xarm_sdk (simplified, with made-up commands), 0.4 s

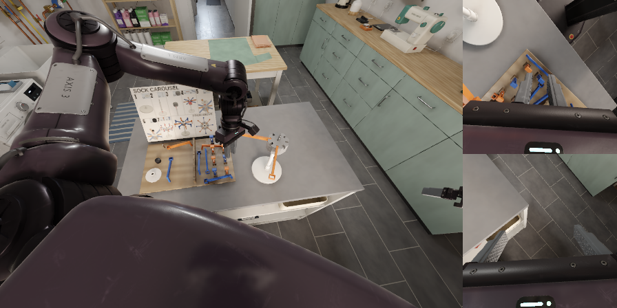R 431 -466 1224, 51 -23 -83, -12 -97 20, 110. L 426 152 1103, -22 -6 -97, -92 34 19, 24. Base. Head 22 57. Camera 120 25 1610, 50 20 -84, 37 -93 0
right.set_servo_cartesian([430.6, -466.2, 1223.7, 166.7, -31.6, 0.2])
right.set_gripper_position(850)
left.set_servo_cartesian([425.8, 151.7, 1103.4, 169.0, -7.5, -108.7])
left.set_gripper_position(184)
base.move(0.0, 0.0, 0.0)
head.move(21.6, 57.2)

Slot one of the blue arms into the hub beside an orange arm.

right.set_servo_cartesian([430.6, -466.3, 1223.6, 166.6, -31.6, 0.3])
left.set_servo_cartesian([395.8, 234.2, 1065.5, 166.7, 1.4, -64.5])
base.move(-0.1, -0.1, 0.0)
head.move(21.8, 57.2)
